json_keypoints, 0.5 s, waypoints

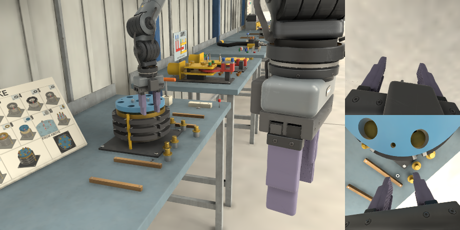R 117 -535 172, 0 0 -100, -93 36 0, 42. L 599 129 332, 0 0 -100, -100 -9 0, 64. Base. Camera 927 234 523, -73 -60 -32, -63 78 -3
{"right": {"points": [117.5, -535.1, 292.4, 146.2, -546.5, 172.3, 88.4, -524.2, 172.4]}, "left": {"points": [599.1, 129.4, 451.7, 557.6, 125.5, 331.6, 641.2, 133.0, 331.8]}, "base": [0.0, 0.0, 0.000]}

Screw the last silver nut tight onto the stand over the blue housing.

{"right": {"points": [128.9, -524.8, 267.8, 158.9, -517.9, 147.7, 98.6, -532.2, 147.8]}, "left": {"points": [599.3, 129.4, 451.8, 557.8, 125.6, 331.7, 641.4, 133.0, 331.9]}}
